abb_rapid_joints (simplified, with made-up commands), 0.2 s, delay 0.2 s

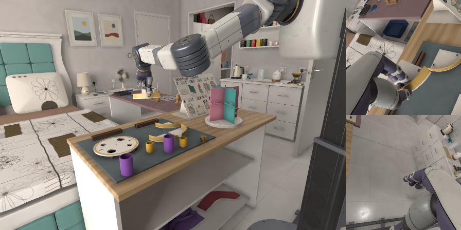R joints 108 96 -68 129 -86 92 -146, 370 -389 542, 0 0 -100, 100 0 0, 96, tips 15 -12 123, 21 106 124, 4 106 125, -13 107 122, -28 104 102. L joints -34 56 42 93 78 -61 -27, 382 615 224, 0 0 -100, -100 7 0, 0, tips 15 -39 124, 23 -53 126, 7 -53 125, -10 -43 56, -22 -42 51. Torso joints 860. Base. Camera -580 678 403, 94 -18 -29, -19 -98 -3
T_ROB_R: MoveAbsJ [108.2,96.2,-67.6,129.4,-86.1,91.5,-146.4], v10, fine, tool0;
T_ROB_R: g_MoveTo 96.0;
T_ROB_R: Set_thumb [14.9,-12.0,123.1];
T_ROB_R: Set_index [21.1,105.6,124.2];
T_ROB_R: Set_middle [3.9,106.3,125.3];
T_ROB_R: Set_ring [-12.5,106.7,121.6];
T_ROB_R: Set_little [-28.1,104.4,102.2];
T_ROB_L: MoveAbsJ [-33.7,56.1,42.2,93.0,78.2,-60.8,-26.6], v10, fine, tool0;
T_ROB_L: g_MoveTo 0.0;
T_ROB_L: Set_thumb [15.4,-39.4,123.8];
T_ROB_L: Set_index [23.5,-52.8,125.6];
T_ROB_L: Set_middle [6.5,-53.4,125.3];
T_ROB_L: Set_ring [-10.0,-42.6,56.1];
T_ROB_L: Set_little [-21.8,-41.5,50.8];
Set_torso [860.4];
Set_base [0.0,0.0,0.0];

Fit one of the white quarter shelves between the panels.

T_ROB_R: MoveAbsJ [108.2,96.1,-67.6,129.2,-86.1,91.6,-146.4], v10, fine, tool0;
T_ROB_L: MoveAbsJ [-32.7,57.3,41.6,93.2,81.3,-62.3,-30.6], v80, fine, tool0;
T_ROB_L: Set_thumb [17.2,-56.0,117.3];
T_ROB_L: Set_index [21.5,-44.4,122.3];
T_ROB_L: Set_middle [5.6,-44.6,120.9];
T_ROB_L: Set_ring [-10.1,-42.9,56.0];
T_ROB_L: Set_little [-21.4,-41.5,50.7];
